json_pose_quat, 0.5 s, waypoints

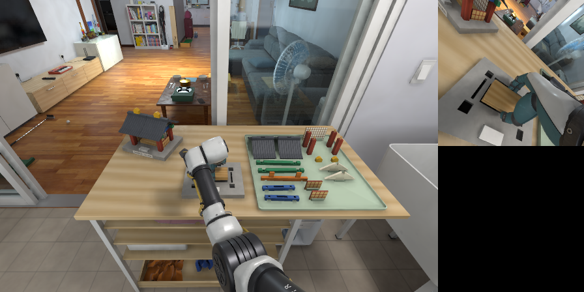R 670 -170 51, -1 -3 -100, 96 -26 0, 50, tips 15 13 124, 23 78 125, 6 78 125, -10 43 56, -22 42 51. Base. Camera 94 -26 630, 77 -22 -60, -27 -96 1
{"arm": {"position": [0.670, -0.170, 0.051], "rotation": [0.010, 0.795, 0.607, -0.013], "gripper": 0.050, "thumb": [0.015, 0.013, 0.124], "index": [0.023, 0.078, 0.125], "middle": [0.006, 0.078, 0.125], "ring": [-0.010, 0.043, 0.056], "little": [-0.022, 0.042, 0.051]}, "base": [0.000, 0.000, 0.000]}

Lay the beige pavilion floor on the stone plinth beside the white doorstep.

{"arm": {"position": [0.671, -0.171, 0.047], "rotation": [-0.003, 0.794, 0.607, -0.022], "gripper": 0.035, "thumb": [0.016, 0.028, 0.123], "index": [0.023, 0.071, 0.124], "middle": [0.006, 0.071, 0.123]}}
